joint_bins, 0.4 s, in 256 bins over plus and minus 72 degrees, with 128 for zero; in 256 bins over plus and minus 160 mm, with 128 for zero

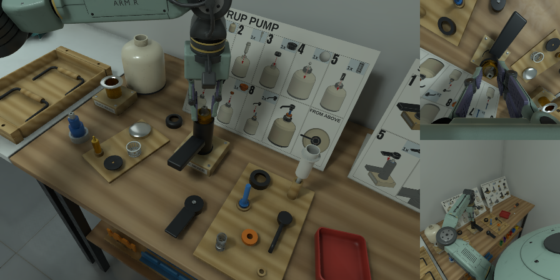R joints -29 112 88 80 -111 -96 -93, 781 -128 158, 0 0 -100, -65 76 0, 29. Torso joints 621. Camera 384 -428 589, 56 39 -73, 62 -78 5

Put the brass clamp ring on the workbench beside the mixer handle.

128 129 129 127 127 128 40 1 128
